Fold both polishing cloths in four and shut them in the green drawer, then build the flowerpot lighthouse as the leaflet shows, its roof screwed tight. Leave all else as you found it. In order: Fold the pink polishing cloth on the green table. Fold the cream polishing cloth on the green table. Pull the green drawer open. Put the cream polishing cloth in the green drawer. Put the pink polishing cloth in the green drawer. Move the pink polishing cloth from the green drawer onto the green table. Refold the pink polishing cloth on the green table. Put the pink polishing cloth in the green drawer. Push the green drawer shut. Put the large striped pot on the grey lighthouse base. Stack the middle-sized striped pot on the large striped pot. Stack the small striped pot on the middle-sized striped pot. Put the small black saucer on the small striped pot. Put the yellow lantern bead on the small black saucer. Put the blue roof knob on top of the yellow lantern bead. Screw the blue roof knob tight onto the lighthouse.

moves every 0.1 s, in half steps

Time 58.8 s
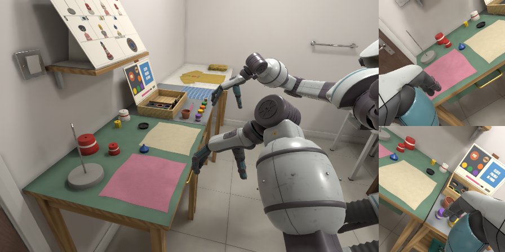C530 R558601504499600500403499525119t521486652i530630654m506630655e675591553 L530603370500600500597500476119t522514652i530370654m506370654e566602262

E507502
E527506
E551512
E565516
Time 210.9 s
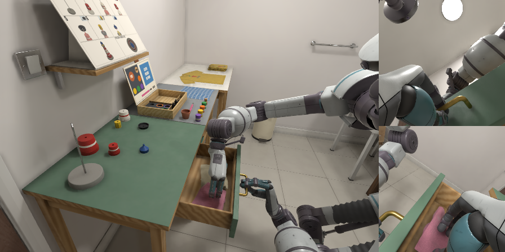C530 R535653399500600499475499403034t521530653i530586655m506585654e606617513 L568656407404482524483598505000t521449653i528437654m506441653e598658288

R500520498
R500508500
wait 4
Ri501500500
R500502500
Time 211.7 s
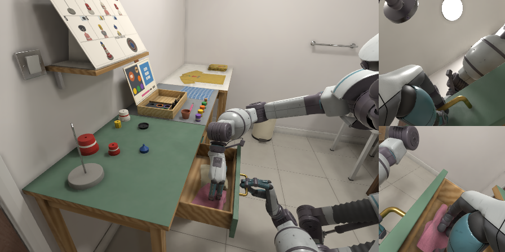C530 R535656398500600500476500403034t521530653i530585655m506585654e607618513 L568656407404482524483598505000t521449653i528437654m506441653e598658288

hold
hold
R502500500
hold
R500488500i499500500
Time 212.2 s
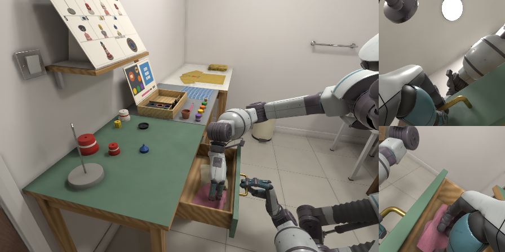C530 R535656398500600500476500403034t521530653i530585655m506585654e607618513 L568656407404482524483598505000t521449653i528437654m506441653e598658288

R500466500
R498440500
R496424501502500500500e476460504
R492418502502506500500e474456505
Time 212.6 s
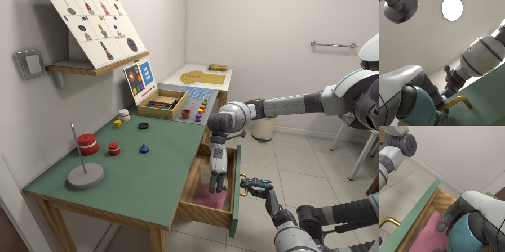C530 R534643399500600500475500403034t521530653i529585655m506585654e604613513 L568656407404482524483598505000t521449653i528437654m506441653e598658288

R485414508500514500500e479456505
R477416516500522500500
R472420521500530500500
R471424522500534500500
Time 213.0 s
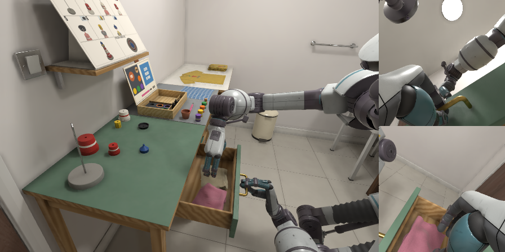C530 R529626402500600500458500409034t521530653i529585655m506585654e600604515 L568656407404482524483598505000t521449653i528437654m506441653e598658288

R469424522500534500500 Lm501504498
R468426521500534500500
R470430520502534501500
R474438519502528501500e486458503
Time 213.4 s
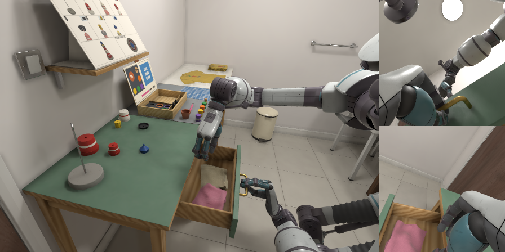C530 R523610407501600500437501423034t521530653i529585655m506585654e598596516 L568656407404482524483598505000t521449653i528436654m506440653e598658288

R481452515500520502500e491466504
R488472509500512502500
R497490503500506500500
hold
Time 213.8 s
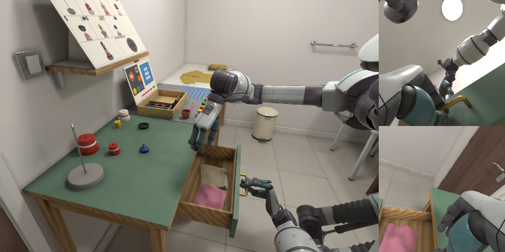C530 R520605409501600500430500428034t521530653i529585655m506585654e596591517 L568656407404482524483598505000t521449653i528436654m506440653e598658288

hold
R504516493503492505500
R508534483504484509500
R510550475505478513500
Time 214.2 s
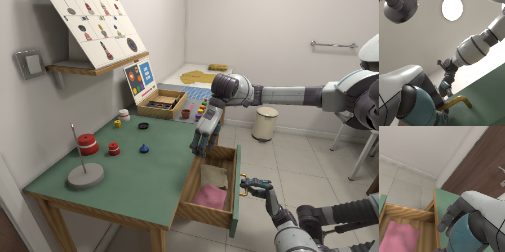C530 R521610406496600502436499423034t521530653i529585655m506585654e597593516 L568656407404482524483598505000t521449653i528436654m506440653e598658288

R511558472506474517500
R513564470506472517500
R515566469504472517500
R513566470505472519500e514532497
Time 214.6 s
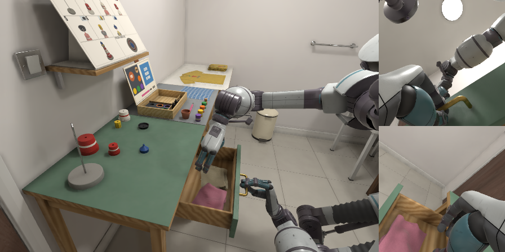C530 R523624400482598505453496412034t521530653i529585655m506585654e599601515 L568656407404482524483598505000t521449653i528436654m506440653e598658288

R513568472507472519500
R511566472506472517500
R512566474506474515500
R508558482503482512500
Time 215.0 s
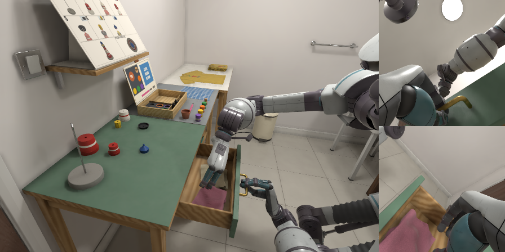C530 R525638394469595505472496404034t521530653i529585655m506585654e601608514 L568656407404482524483598505000t521449653i528436654m506440653e598658288

R505550488502488508500
R502546493501492506500
R502544493500494502500
R501544496e508514498
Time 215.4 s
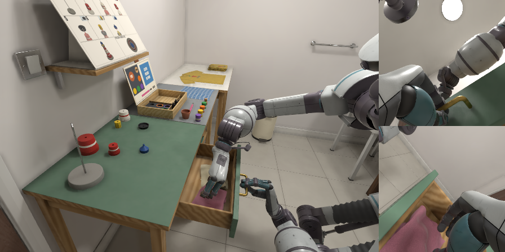C530 R525648393466594504478496403034t521530653i529585655m506585654e603613513 L568656407404482524483598505000t521449653i528436654m506440653e598658288

R500544498
R500542500500500502500
R500534500
R500518500
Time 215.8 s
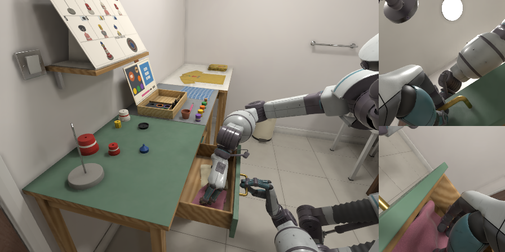C530 R524656393465594504478496403034t521530653i529585655m506585654e605616512 L568656407404482524483598505000t521449653i528436654m506440653e598658288

hold
R502500500
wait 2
R500500500
R500502500
hold
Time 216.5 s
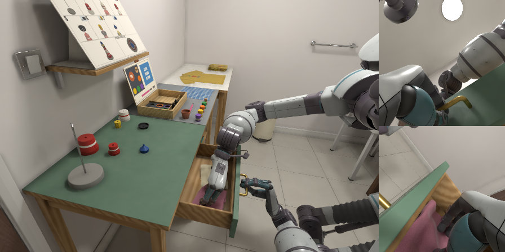C530 R524657393465594504478496403034t521531653i529585655m506585654e605617512 L568656407404482524483598505000t521449653i528436654m506440653e598658288

R502502500
R500502500
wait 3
Ri501500500
R502502500
Rt501500501
R500502500
hold
Rt501500500i500501500
